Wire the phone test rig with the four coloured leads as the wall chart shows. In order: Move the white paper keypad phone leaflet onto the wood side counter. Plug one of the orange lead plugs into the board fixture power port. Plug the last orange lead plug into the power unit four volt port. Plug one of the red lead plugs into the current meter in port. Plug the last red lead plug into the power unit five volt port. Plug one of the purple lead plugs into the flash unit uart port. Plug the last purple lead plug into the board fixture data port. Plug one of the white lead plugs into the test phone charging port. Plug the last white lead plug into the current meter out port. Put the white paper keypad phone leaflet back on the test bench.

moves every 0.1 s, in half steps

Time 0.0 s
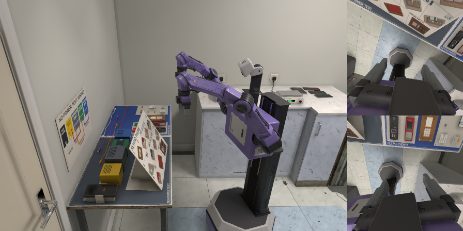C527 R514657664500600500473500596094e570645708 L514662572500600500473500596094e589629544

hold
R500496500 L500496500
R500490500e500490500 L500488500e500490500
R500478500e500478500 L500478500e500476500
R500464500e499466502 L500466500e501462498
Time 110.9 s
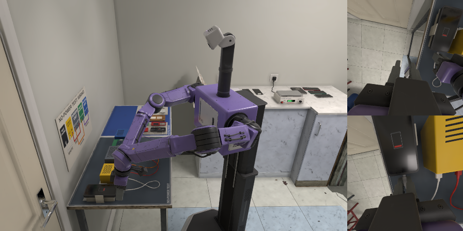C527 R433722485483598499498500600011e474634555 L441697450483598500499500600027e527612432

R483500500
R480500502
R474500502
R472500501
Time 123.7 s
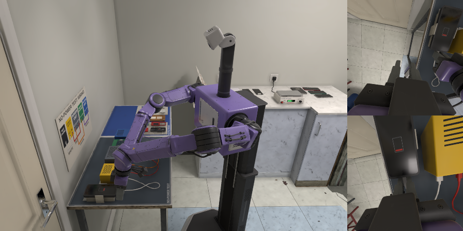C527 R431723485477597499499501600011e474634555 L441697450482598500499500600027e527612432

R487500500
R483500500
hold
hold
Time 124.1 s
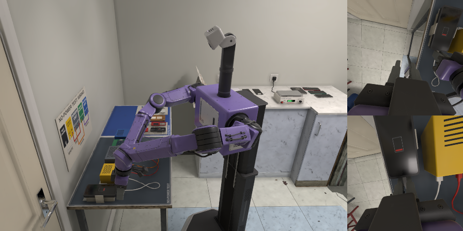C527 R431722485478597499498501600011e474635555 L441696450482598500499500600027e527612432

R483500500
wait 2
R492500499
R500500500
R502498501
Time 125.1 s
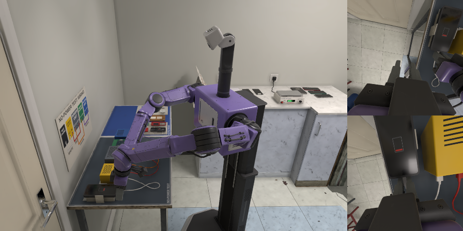C527 R431723485476597499499501600011e474633555 L441697450483598500499500600027e527612432

hold
hold
hold
hold
hold
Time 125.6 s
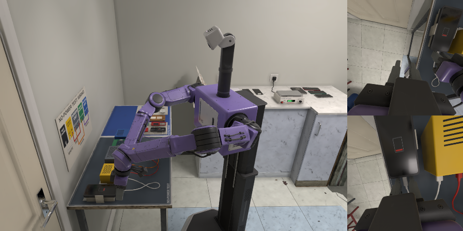C527 R431722485476597499499501600023e474633555 L441697450483598500499500600027e527612432

R502474501 L502500501
R503444503 L504500499
R504408508500498500500e491436526 L509498499500498500500
R505388517498492499500e485426543 L513494498500496500500
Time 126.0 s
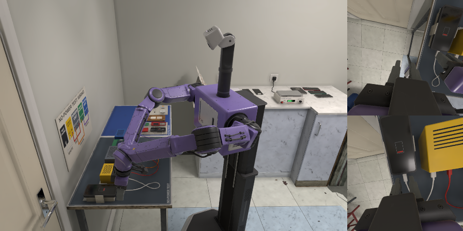C527 R432712485476597498498501600023e473627557 L442697450483598500499500600027e527612432

R503382535499482497500e481420567 L520488498500492500500
R500386555498470495500e477426591 L529484497500488500500
R496400579497458490500 L538478494500482500500
R495414594496450488500 L543474492500478500500
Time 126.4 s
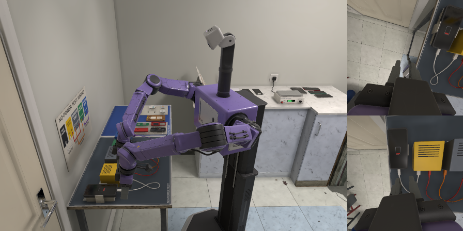C527 R432692495480598492479504598023e469613572 L447694449482598498490500600027e531608430

R493424606494444487500 L548470491500474500500
R492428607494442487500e487490641 L548470491500474500500
R492428609494442487500e496502634 L548470489500474500500e541470487
R492428609496440488500e504510622 L548470489501474498500e541472487
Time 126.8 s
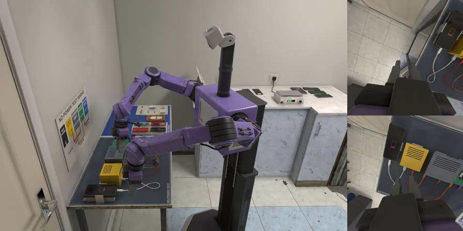C527 R431681512490598484451509586023e467610597 L454689447482598496476500597027e538602428

R492428609496440488500e511510610 L548472489501474498500e542474489
R493428610496440488500e516512599 L548472489501474498500
R493428612494442487500 L550472490501474498500
R492430614494440487500 L550470490500474500500
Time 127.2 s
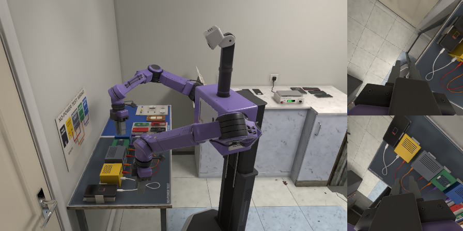C527 R429668531503598479424516563023e470612616 L463684445483598493461500592027e546597426

R491434616496440486500 L550470490500474500500
R492440620498438487500 L551468488499474497500
R491452624502436488500e515506537 L553468489499472497500
R491466630506434487500e511508529 L555466487501472498500
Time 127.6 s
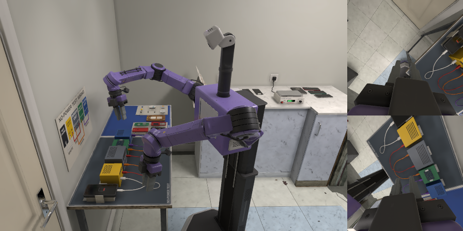C527 R428656555519596482406524526023e473612626 L473678443485598490444500583027e554591426

R489478636510432489500e509506522 L556466490500470500500
R488486638513432488500e510502518 L557466488500470500500
R488490638513432488500e509500516 L557466488501470498500e555484500
R486492637512432489500e512492515 L555466487501470498500e555486500
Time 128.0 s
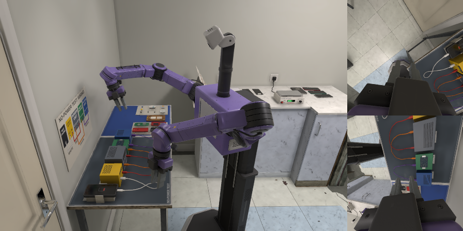C527 R426654579530595498405530488023e475613630 L483672441487598488430499572027e564588425

R485494639512430489500e516480514 L555466487499470497500
R483492640514430490500e519468511 L557466488499470497500
R485490641514432490500e521470512 L559466489501470498500e559494501
R483490640514432490500e522476516 L559466489501470498500e560508491
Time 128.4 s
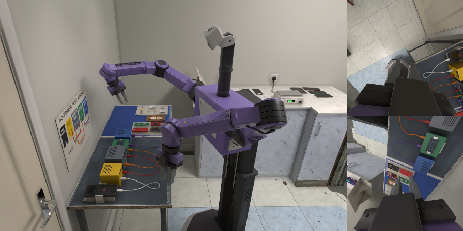C527 R423652604532593518420537453023e479609633 L493666439489598486418499557027e575585426

R484490638512432489500e522488522 L557466488501470498500e557544463
R482490636514432490500e522496527 L555466487499472497500e554574443
R482490629514436490500e523504531 L553468487498472499500e546592440
R483492617512442489500e522510533 L547472487498474499500e536586451
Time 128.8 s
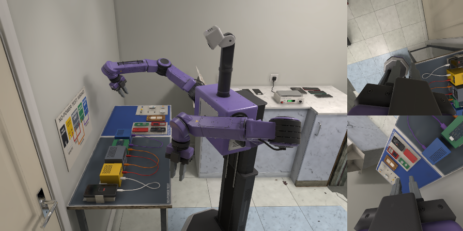C527 R420651627526589537446545429023e483608637 L503660437492598484409499542027e585596418

R485494597509452493500e518512527 L539476490500478500500e524566468
R490496573508464494500e516510522 L528482493501484498500e515544480
R494498542 L517490495e507524492
Le501508496
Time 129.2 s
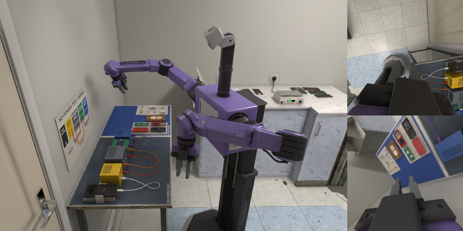C527 R419650639521587545463550421023e486610642 L508657436494599484406499534027e589606413

hold
L501500498498500499500
R500500500500498500500 L500500500
hold
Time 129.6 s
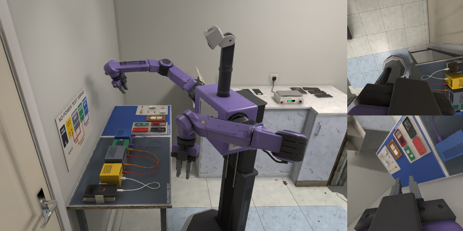C527 R418650639521587545463550422023e486610642 L508657436494598483406500534027e589606413

hold
hold
B500500497
B500500491
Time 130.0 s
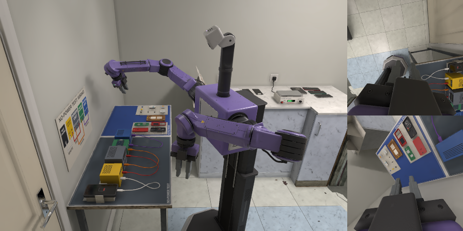C527 R419650639521587545463550421023e486610642 L507657436494598483406500535027e589606413

B500500483
B500500475
R501500504 B500500469
B500500463
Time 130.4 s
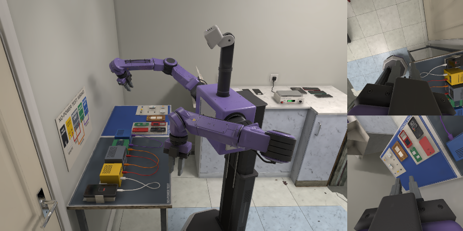C527 R427650651524587543457550425023e493610648 L499657442493598484409500542027e580606412

R501500503 L499500502 B500500457
R502500501500502500500 B500500451
B500500446
R501500503 L499498502 B500500441
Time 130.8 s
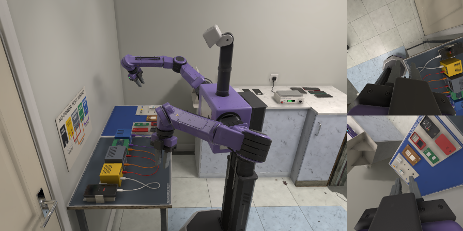C527 R445650672531587539446550432023e509610658 L485657454490598485416500555027e561606413

B500500436
B500500431
R502500501 B500500427
L500500500 B500500424
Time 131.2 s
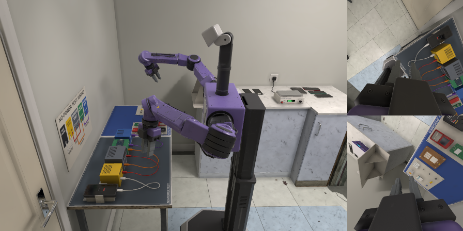C527 R475650696539587532433550445023e533610669 L468657475487598488430500571027e535605418

R502500501 B500500421
B500500419
B500500417
B500500415
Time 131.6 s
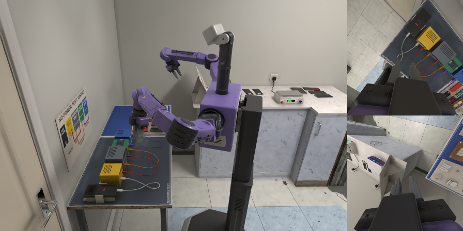C527 R515650715545587521422550463023e565610675 L454657502485598491449500586027e506605431

B500500414
L502500501 B500500414
B500500415
R503498499 B500500416
